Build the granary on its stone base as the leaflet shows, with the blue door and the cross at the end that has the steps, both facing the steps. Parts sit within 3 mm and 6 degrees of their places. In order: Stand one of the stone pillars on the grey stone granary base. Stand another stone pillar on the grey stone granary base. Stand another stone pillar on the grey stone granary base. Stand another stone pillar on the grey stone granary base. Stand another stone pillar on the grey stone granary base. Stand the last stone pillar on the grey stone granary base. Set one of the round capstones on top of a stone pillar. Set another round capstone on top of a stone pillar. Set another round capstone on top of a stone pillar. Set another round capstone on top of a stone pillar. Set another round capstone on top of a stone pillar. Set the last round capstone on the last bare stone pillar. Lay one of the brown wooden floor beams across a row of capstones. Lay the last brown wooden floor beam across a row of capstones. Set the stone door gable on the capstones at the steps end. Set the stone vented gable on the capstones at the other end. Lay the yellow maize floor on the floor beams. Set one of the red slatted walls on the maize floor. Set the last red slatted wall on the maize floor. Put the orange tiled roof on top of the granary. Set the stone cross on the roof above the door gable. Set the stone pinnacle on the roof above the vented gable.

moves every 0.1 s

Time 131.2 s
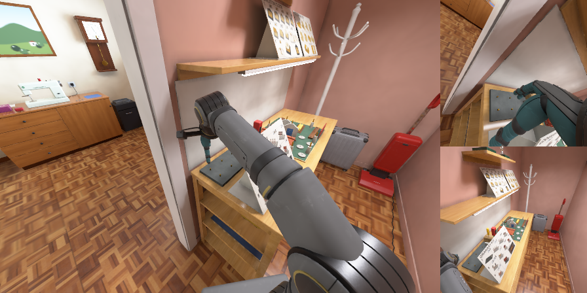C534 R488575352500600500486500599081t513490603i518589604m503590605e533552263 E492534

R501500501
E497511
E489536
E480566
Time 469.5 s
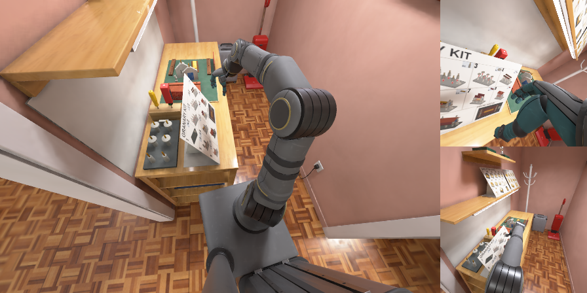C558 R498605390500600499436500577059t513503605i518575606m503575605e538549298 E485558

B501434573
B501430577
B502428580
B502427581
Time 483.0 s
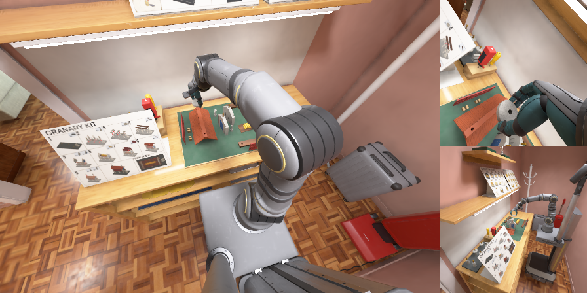C558 R475603368501600501449500586039t513512604i518563605m503564605e526543277 E485558

hold
hold
R499499500
hold
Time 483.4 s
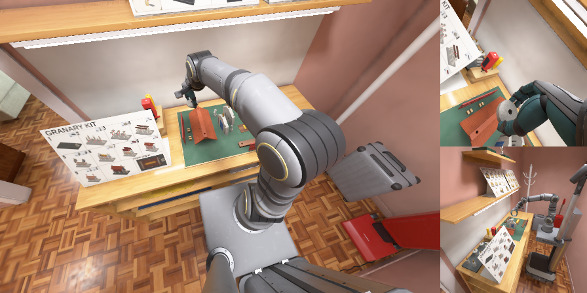C558 R471599363501600500448500585039t513512604i518563605m503564605e526543275 E485558

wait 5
R501499501
hold
hold
R501500501 B500501500
B498505498
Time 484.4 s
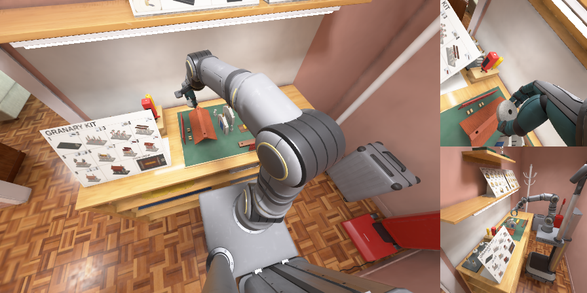C558 R471599363501600500448500585039t513512604i518563605m503564605e526543275 E485558

B496510496
B494516494
B492521492
B489527490
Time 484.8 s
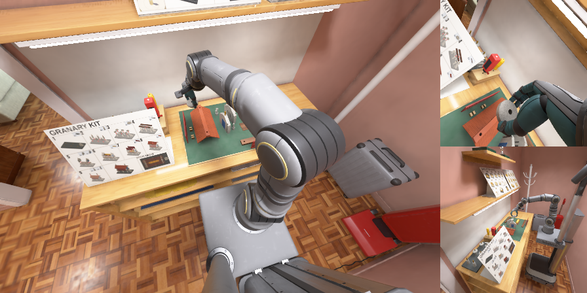C559 R471599363501600500448500585039t513512604i518563605m503564605e525543275 E485558

B487532489
B486537487
B485541484
B483546482
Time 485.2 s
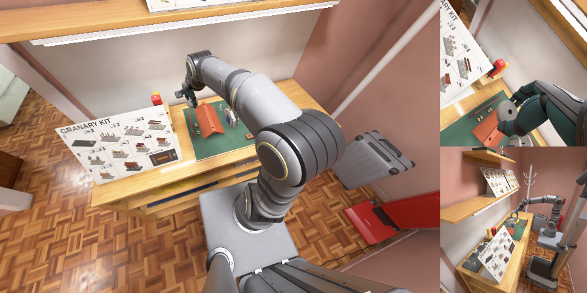C559 R471599363501600500448500585039t513512604i518563605m503564605e525543275 E485558

B481550481
B479554480
B478558479
B477562478
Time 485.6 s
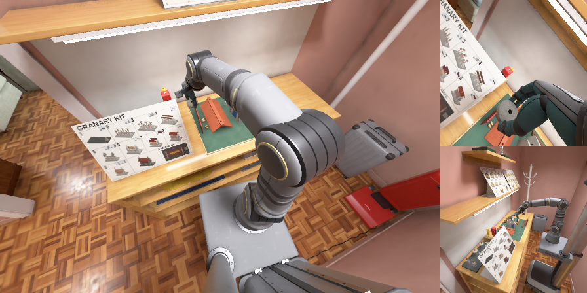C558 R471599363501600500448500585039t513512604i518563605m503564605e528543277 E485558

B476564477
B475566475
B475568474
B474571474
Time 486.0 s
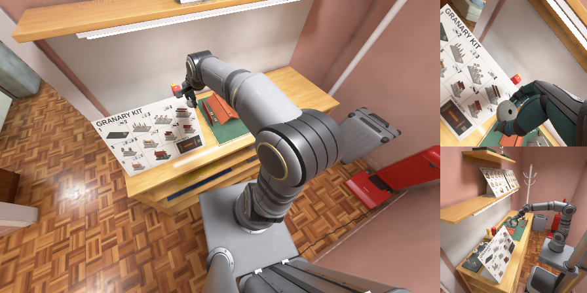C558 R471599363501600500448500585039t513512604i518563605m503564605e528543278 E485558

B474572474
B473572474
B473572473
B473572473
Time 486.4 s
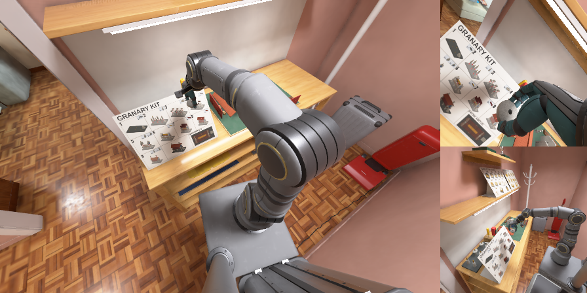C558 R471599363501600500448500585039t513512604i518563605m503564605e526543275 E485558

B474572474
B474571474
B474570474
B475567475
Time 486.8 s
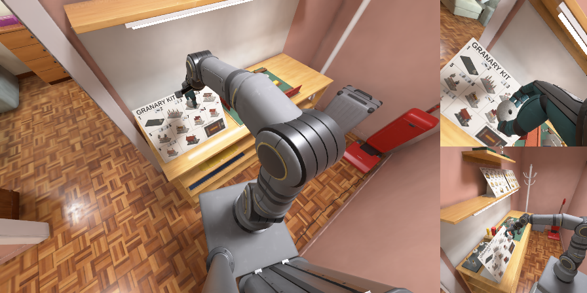C558 R471599363501600500448500585039t513512604i518563605m503564605e529543278 E485558

B476565476
B477562477
B478559478
B479556480
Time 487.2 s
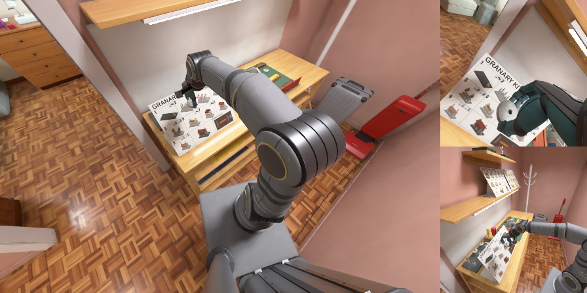C558 R471599364501600500448500585039t513512604i518563605m503564605e526543276 E485558

B480552481
B482548482
B484544484
B485539486
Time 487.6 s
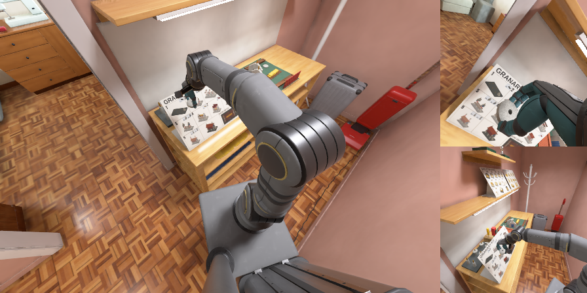C558 R471599364501600500448500585039t513512604i518563605m503564605e526543276 E485558

B487534487
B489529489
B491524491
B493518493
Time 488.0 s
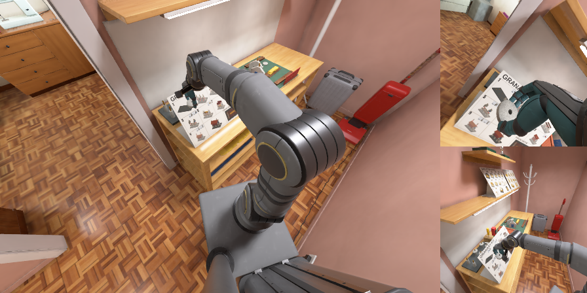C558 R471599364501600500448500585039t513512604i518563605m503564605e527543276 E485558

B495512495
B497507498
Rt499513498i499492499m501494498 B499504498
B500506492
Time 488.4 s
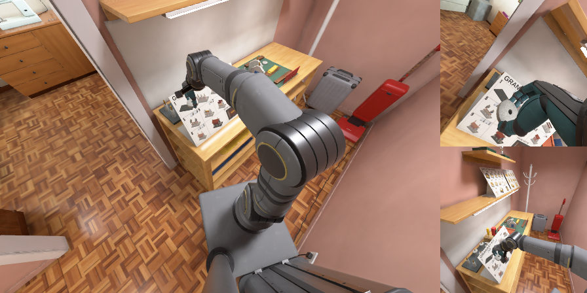C558 R471599364501600500448500585039t512512604i518564605m503563605e526543275 E485558

B501513483
B503523474
B504531465
B505538456
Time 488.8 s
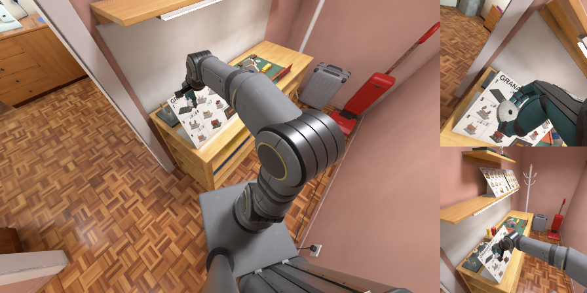C558 R471599363501600500448500585039t512512604i517563605m503563605e527543275 E485558

B505544447
B507551440
B508556434
B509561428
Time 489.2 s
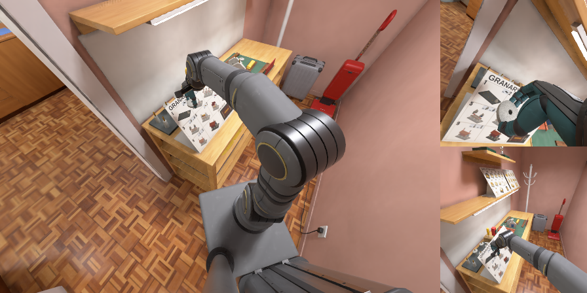C558 R471599364501600500448500585039t512512604i517563605m503563605e525543276 E485558

B510565423
Rt501514499m501495499 B511568419
B511570417
B511571415
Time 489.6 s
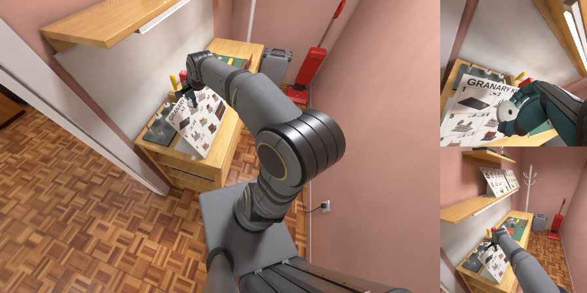C558 R471599364501600500448500585039t512512605i517563605m504563605e526543276 E485558

B511572415
B511571416
B511569418
B510567421
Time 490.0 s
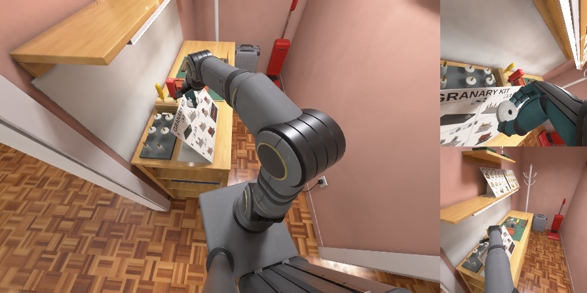C558 R471599364501600500448500585039t512512605i517563605m504564605e529543276 E485558

Rt502514498m500495499 B510563425
B509559430
B508554436
B506548443
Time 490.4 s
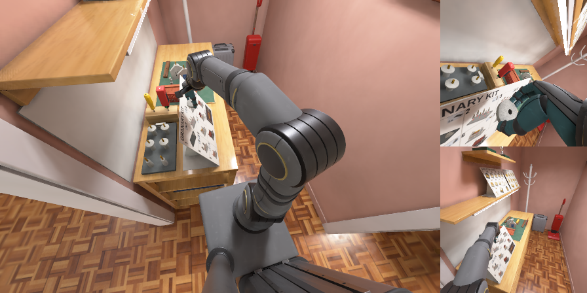C558 R471599364501600500448500585039t513512605i517564605m504564605e528543276 E485558

B505541451
B504534459
B503527468
B502519478
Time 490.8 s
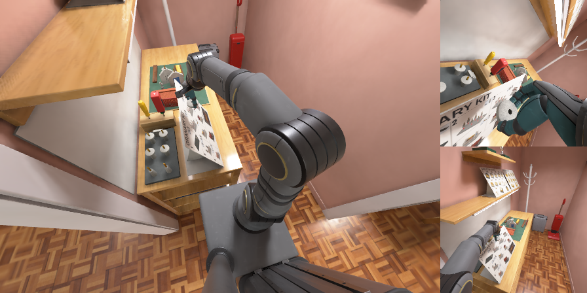C558 R471599364501600500448500585039t513512605i517564605m504564605e527543275 E485558

B501510488
hold
hold
hold
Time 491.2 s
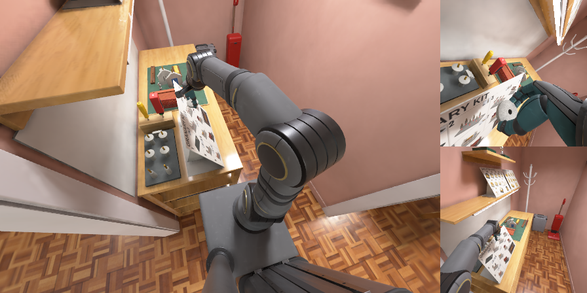C558 R471599364501600500448500585039t513512605i517564605m504564605e525543275 E485558

hold
hold
hold
R490497490500499500500
R477496479500498500500
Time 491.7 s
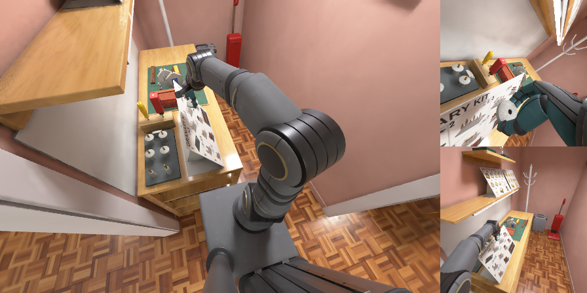C558 R470599363501600500448500585039t513512605i517564605m504564605e526543275 E485558

R463497466500497500500
R455501458500496500500
R450508454500495500500
R449516452500494500500
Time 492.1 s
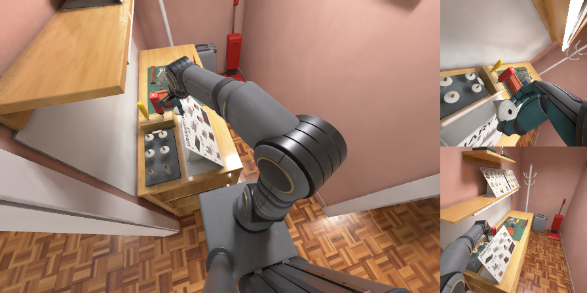C558 R457599351501600500444500583039t513512605i517564605m504564605e525543272 E485558

R450526453499493500500
R452533455499493501500
R455539457499493501500
R456543459500493501500
